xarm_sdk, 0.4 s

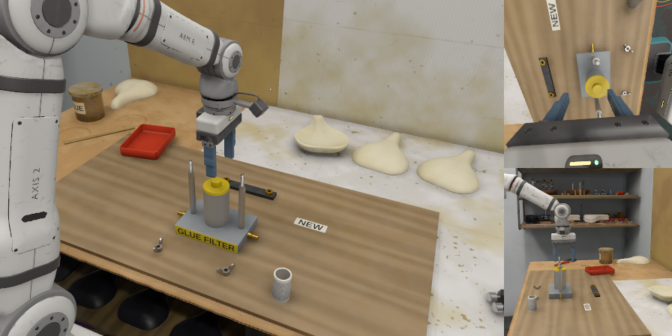R 514 -79 181, 1 0 -100, -100 2 -1, 73. Base. Camera -181 -424 657, 79 31 -54, 38 -92 3
arm.set_servo_cartesian([513.8, -79.5, 180.9, -179.5, -0.1, -90.9])
arm.set_gripper_position(562)
base.move(0.0, 0.0, 0.0)

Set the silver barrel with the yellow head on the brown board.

arm.set_servo_cartesian([493.5, -79.2, 169.2, -179.9, -0.1, -90.9])
base.move(0.1, 0.0, 0.0)
